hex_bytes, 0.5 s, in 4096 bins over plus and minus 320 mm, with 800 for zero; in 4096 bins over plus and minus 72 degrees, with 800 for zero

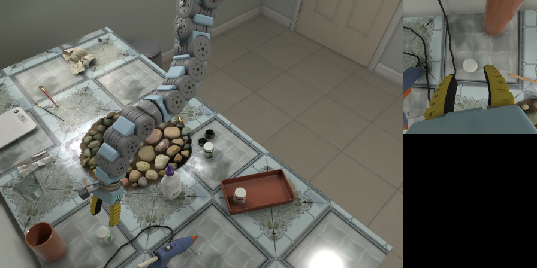R -310 970 472, -23 90 -37, -84 0 54, 59. Base. Camera 1085, 0 76 65, 100 -1 0

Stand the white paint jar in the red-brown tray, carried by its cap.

7FD8009228008008005CA800800800
